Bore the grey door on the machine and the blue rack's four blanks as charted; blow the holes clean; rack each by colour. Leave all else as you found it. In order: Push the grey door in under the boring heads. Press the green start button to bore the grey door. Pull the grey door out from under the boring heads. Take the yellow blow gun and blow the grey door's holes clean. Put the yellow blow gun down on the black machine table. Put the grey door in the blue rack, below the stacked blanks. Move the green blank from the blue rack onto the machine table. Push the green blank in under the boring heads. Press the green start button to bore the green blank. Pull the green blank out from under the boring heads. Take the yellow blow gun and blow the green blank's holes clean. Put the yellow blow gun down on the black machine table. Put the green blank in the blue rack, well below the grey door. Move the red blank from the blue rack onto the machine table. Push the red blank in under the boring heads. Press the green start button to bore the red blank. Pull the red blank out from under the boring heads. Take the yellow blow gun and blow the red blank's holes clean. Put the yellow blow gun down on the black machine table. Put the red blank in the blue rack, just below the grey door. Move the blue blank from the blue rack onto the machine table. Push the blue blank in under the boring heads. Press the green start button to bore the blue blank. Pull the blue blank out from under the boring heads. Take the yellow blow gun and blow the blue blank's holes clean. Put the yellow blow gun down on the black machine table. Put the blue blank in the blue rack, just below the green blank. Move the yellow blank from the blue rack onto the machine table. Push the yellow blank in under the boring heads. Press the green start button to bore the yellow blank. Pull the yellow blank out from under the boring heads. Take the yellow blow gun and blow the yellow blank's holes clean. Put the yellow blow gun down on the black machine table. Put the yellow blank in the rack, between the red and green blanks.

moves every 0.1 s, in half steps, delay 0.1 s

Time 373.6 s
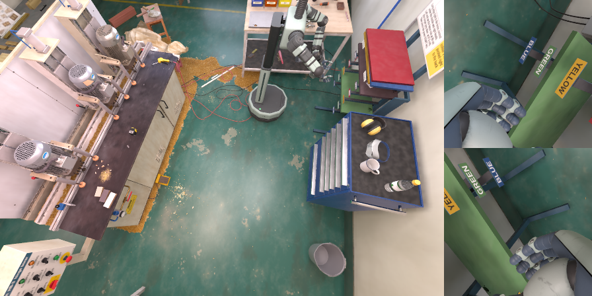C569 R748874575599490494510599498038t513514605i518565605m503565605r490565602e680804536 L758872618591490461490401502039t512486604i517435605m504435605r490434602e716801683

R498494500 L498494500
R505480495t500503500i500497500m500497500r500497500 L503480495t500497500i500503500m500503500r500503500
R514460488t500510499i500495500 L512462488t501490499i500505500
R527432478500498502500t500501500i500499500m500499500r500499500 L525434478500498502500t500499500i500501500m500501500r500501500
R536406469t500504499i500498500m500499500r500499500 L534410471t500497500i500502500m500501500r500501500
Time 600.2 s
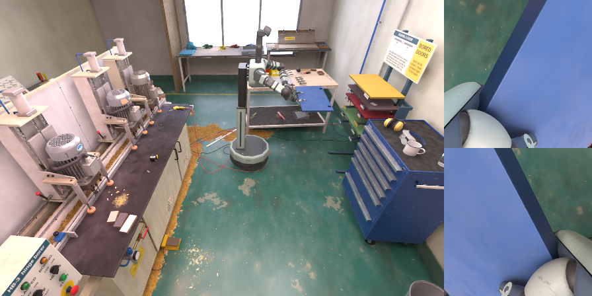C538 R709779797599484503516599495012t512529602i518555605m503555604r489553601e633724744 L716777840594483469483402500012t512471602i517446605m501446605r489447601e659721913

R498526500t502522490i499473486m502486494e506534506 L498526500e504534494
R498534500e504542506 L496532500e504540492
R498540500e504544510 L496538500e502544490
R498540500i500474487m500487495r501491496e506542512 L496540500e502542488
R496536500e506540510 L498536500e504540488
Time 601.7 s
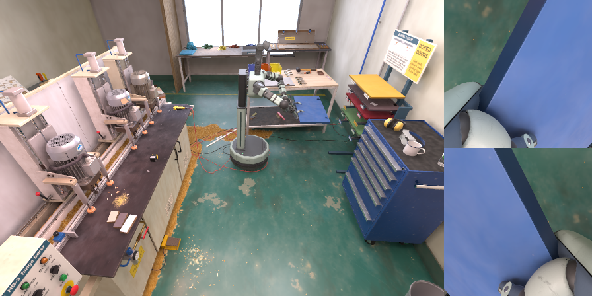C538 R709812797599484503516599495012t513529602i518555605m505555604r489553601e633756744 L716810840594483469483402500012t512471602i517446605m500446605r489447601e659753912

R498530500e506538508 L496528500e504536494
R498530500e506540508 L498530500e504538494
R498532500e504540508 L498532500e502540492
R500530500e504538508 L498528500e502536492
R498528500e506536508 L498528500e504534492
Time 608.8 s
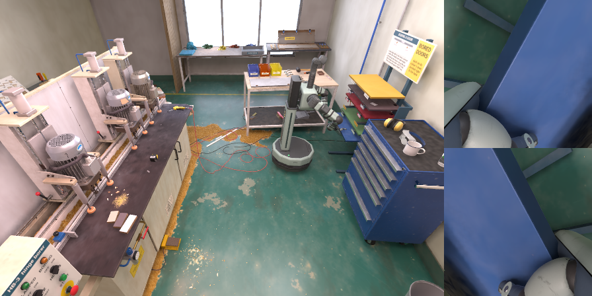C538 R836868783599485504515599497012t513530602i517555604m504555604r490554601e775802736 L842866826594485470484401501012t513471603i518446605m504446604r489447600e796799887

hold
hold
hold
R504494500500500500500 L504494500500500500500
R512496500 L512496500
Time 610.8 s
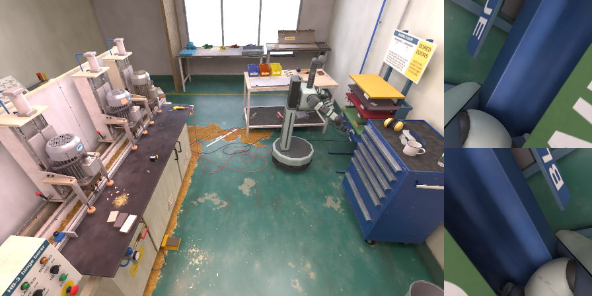C538 R863874780599489504511599497012t512529602i517554604m502554603r490553601e776805744 L869872823595489470489401500012t514471603i518447605m506447604r490447601e795803881

R506494498502498498500
hold
hold
R504498498500500498500t501519492i500481491m501491496r501495498 L504494500t502478490i499522489m498512494r501504499
R502498498t500507498i500493498m501497499r500498499 L502494500t500492498i499508498m499504499r500501500
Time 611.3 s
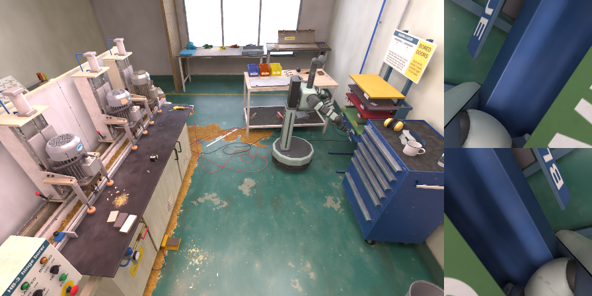C538 R863874780600491505509600498012t512528603i517553604m502553603r490553600e776805743 L869872823595491470490400500012t514472603i518448605m506448603r490448600e795803880

R500496498t500501500i498501500m500501500r500501500 L500492500500500500500t500501500i501500500m501500500r500499500
R498494498t501500500 L498492498i501499500m501499500
R496494498t501500500i498501500m500501500r500501500 L496492500t500501500i501500500r500499500
R494496498500498500500t500499500r500501500 L494494500500502502500i500500499m500500499
R492498500500498502500t500497500i499502500m500502500r500502500 L492496500t500503500i501499499m501499499r500498500
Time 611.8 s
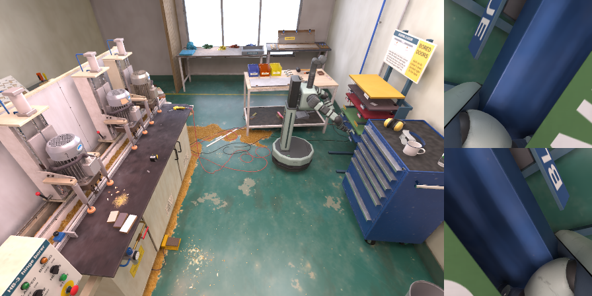C538 R862874780600491504509600498016t512526603i518555604m502555604r490554601e776805743 L869872823595491471490400500016t513474603i518445605m506445604r490446601e795803881

R490498500t500490500i499507500m500507500r500507501 L490496500t500508501i500495500m500494500r500493500
R484498501498500502500t500489501i500511501m500510501r500510501 L484496503502500502500t500511501i500491500m500489501r500490500
R476500503m501508501 L476498503502500504500i499491500m499489501r500490501
R462502505i501503500m501503501r500504501 L462500505i500496500m497495501r500496501
R448502506i500499500 L448502506m497501500
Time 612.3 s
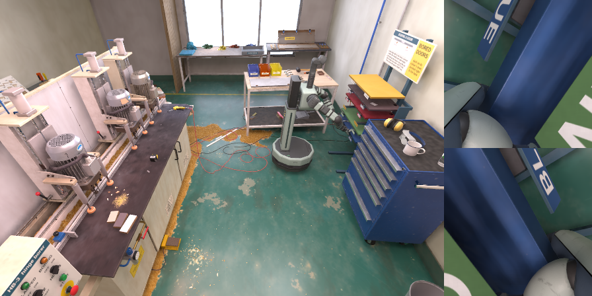C538 R860874780600492504508600498037t512516604i517566605m502565605r490565602e776805741 L866871824595492471492400500036t513483604i518435605m506434605r490435602e795802883

R438502506i500498500r500499500 L438502508500502500500i500501500m498503500
R434500508r500499500 L434500508i500501500
R432500509 L432500509
R440500508 L440500506500500498500
R456500506 L456500506
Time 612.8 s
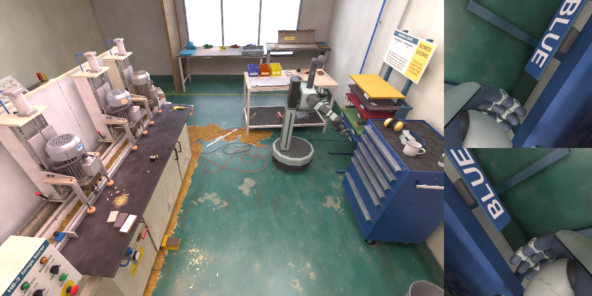C538 R844874782600493504508600498038t512514604i517565605m503565605r490565602e773804736 L850872826595493470492400500038t513485604i518435605m503435605r490435602e794801889

R470500503 L470498503
L486498503
R496498500
L498498500
hold
hold
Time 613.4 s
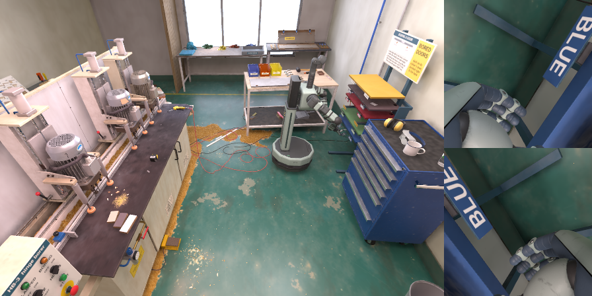C538 R837875783600493504508600497038t512514604i517565605m503565605r490565602e773805735 L843872827595492470492400500038t513485604i518435605m503435605r490435602e794802889

hold
R498498502 L500498498
R500496502
hold
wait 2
B496500500
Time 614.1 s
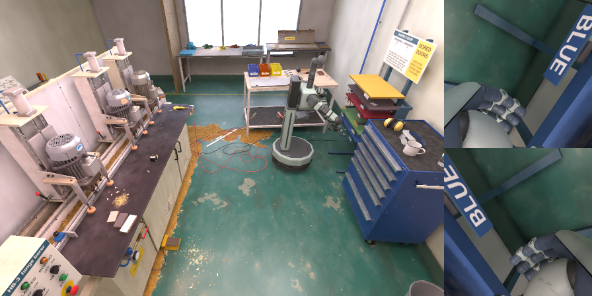C538 R837874783600493504508600497038t512514604i517565605m503565605r490565602e773804735 L843872826595492470492400500038t513485604i518435605m503435605r490435602e794802889

B485502500
B469504501
R492494502500500498500 B455505501
B448505501
B447506501
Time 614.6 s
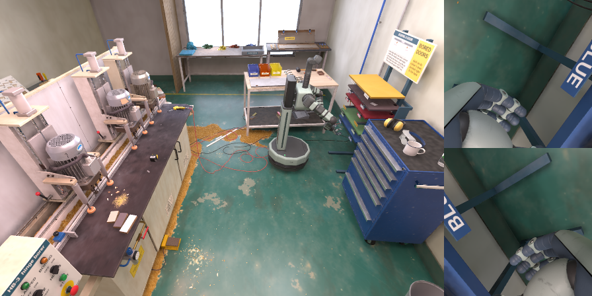C538 R822874787600492505508600498038t512514604i517565605m503565605r490565602e762804738 L829872830595492470492400500038t513485604i518435605m503435605r490435602e783801892

B451506501
B461504500
B475502500
B490501500
hold
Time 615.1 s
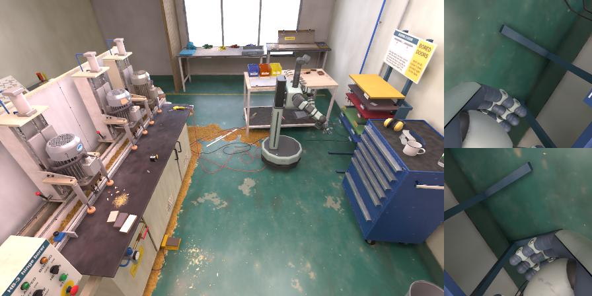C538 R802874792600492505508600498038t512514604i517565605m503565605r490565602e739805744 L808872835595492470491400500038t513485604i518435605m503435605r490435602e759802897

hold
hold
hold
hold
hold
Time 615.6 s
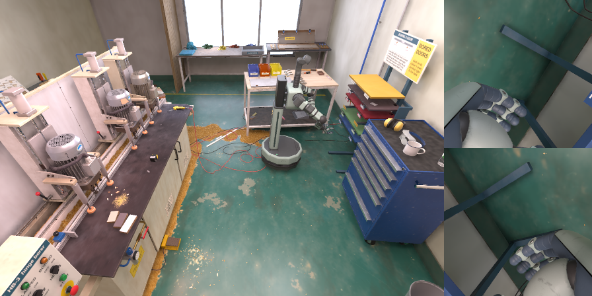C538 R802874792600492505508600498038t512514604i517565605m503565605r490565602e739805744 L809872835595492471492400500038t513485604i518435605m503435605r490435602e759802897

hold
R498498500 L498498500
R498494500 L498494500
R498484500e500488500 L498484500e500488500
R500476500e500476502 L500476500e498476498
R498468500e498468502 L500468500e498468498
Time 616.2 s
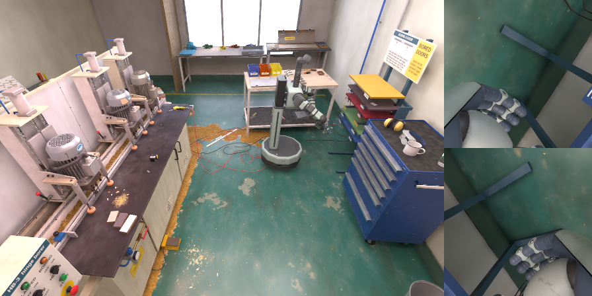C538 R802872792600492505508600498038t512514604i517565605m503565605r490565602e739803744 L809870835595492471492400500038t513485604i518435605m503435605r490435602e759800898

R496462500e498464502 L498462500e498464500
R498454500e500458498 L498454500e500458502
R500446500e502454496 L498446500e502454506
R500448500e500456496 L498448500e502456504
R498454500e500458500 L498454500e500458500
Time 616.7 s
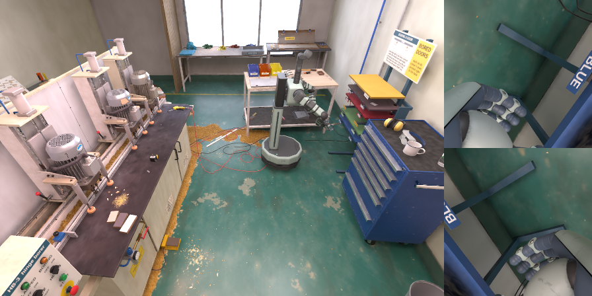C538 R802860792600492505508600498038t512514604i517565605m503565605r490565602e739792743 L809858835595492471492400500038t513485604i518435605m503435605r490435602e759789898

R498460500e500462502 L498460502e500460498
R498460500e500462500 L498460500e500460500
R498460500e500462500 L500460500e500462500
R498462500e498464502 L500462500e498464500
R498460500e498462502 L498458500e498462500
